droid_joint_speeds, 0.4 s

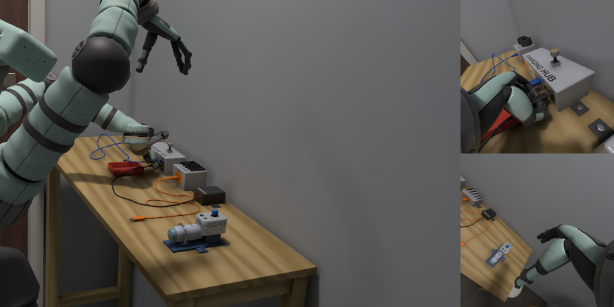R joints 162 61 -90 86 -110 119 -161, 456 -100 428, 0 0 -100, 100 0 0, 81, tips 13 -10 103, 18 89 104, 3 90 105. L joints 113 71 -117 85 -144 75 -51, 682 435 22, 53 -1 -85, -6 -100 -2, 3, tips 15 -27 91, 15 -47 92, 5 -38 53. Torso joints 142. Base. Camera -43 -1273 614, 49 83 -27, 87 -48 9

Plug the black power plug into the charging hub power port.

[0.00, 0.00, 0.00, 0.00, 0.00, 0.00, 0.00, 0.00, 0.000, 0.000, 0.000, 0.000, 0.000, 0.000, 0.000, 0.000, 0.000, -0.01, -0.02, 0.01, -0.04, 0.02, -0.01, -0.01, 1.00, 0.002, -0.016, -0.014, 0.003, 0.013, -0.013, 0.000, 0.000, 0.000, 0.000, 0.000, 0.000, 0.000]
